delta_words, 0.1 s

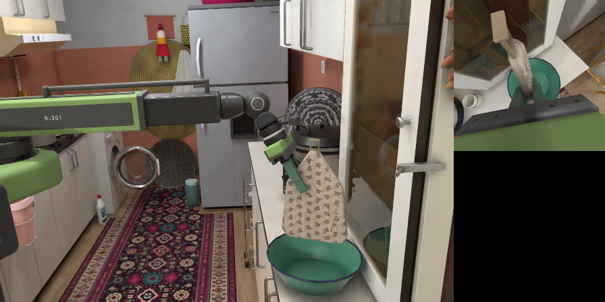R 189 411 972, 46 86 -20, -40 0 -92, 16. Camera 687, -1 30 96, 100 5 0

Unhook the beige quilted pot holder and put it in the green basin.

R down 30 tipleft 1 close 5
